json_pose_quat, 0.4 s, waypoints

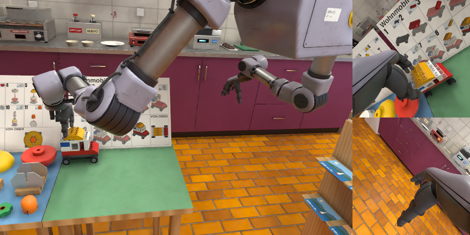R 491 -317 148, 0 0 -100, 100 0 0, 96, tips 15 -12 123, 26 105 124, 5 106 125, -16 106 122, -40 102 103. L 486 472 139, 0 0 -100, -94 33 0, 58, tips 15 -10 124, 24 -83 125, 5 -82 126, -11 -40 66, -27 -38 60. Base. Camera -393 584 597, 76 -49 -43, -52 -85 7
{"right": {"position": [0.491, -0.317, 0.148], "rotation": [0.000, -0.707, -0.707, 0.000], "gripper": 0.096, "thumb": [0.015, -0.012, 0.123], "index": [0.026, 0.105, 0.124], "middle": [0.005, 0.106, 0.125], "ring": [-0.016, 0.106, 0.122], "little": [-0.040, 0.102, 0.103]}, "left": {"position": [0.486, 0.472, 0.139], "rotation": [0.000, -0.579, 0.815, 0.002], "gripper": 0.058, "thumb": [0.015, -0.010, 0.124], "index": [0.024, -0.083, 0.125], "middle": [0.005, -0.082, 0.126], "ring": [-0.011, -0.040, 0.066], "little": [-0.027, -0.038, 0.060]}, "base": [0.000, 0.000, 0.000]}

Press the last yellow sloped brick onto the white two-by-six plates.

{"left": {"position": [0.472, 0.481, 0.138], "gripper": 0.049, "thumb": [0.014, -0.013, 0.124], "index": [0.024, -0.080, 0.125], "middle": [0.005, -0.079, 0.126], "ring": [-0.011, -0.041, 0.066], "little": [-0.027, -0.037, 0.060]}}
